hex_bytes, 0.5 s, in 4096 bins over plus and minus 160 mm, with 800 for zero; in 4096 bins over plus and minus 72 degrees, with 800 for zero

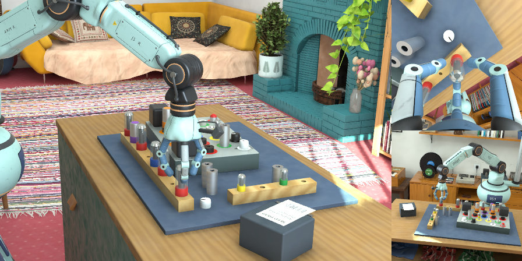R -25 547 1359, 0 100 -1, -80 0 -60, 47, tips 0 -32 146, 28 16 146, -27 16 146. Base. Camera 646, 0 31 95, 100 -1 0

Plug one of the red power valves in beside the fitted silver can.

800800800800800800C2D80086F8017C17DD8008467D4800800800800
